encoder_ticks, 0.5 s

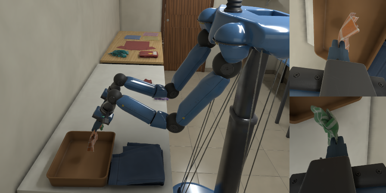R joints -13 26 88 -7 -84 -78, 674 -100 211, 50 0 -87, 87 0 50, 3. L joints -12 25 89 -6 -84 -78, 673 112 211, 50 0 -86, -86 -1 -50, 3. Torso joints 762. Base. Camera 369 1166 950, 4 -89 -45, -100 -5 2
1897,2338,3045,1973,1093,1163,3,1907,2330,3056,1976,1094,1159,3,762,0,0,2048

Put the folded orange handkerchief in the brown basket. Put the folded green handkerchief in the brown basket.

1895,2340,3042,1972,1093,1163,1,1908,2331,3055,1978,1094,1158,2,762,7,14,2047
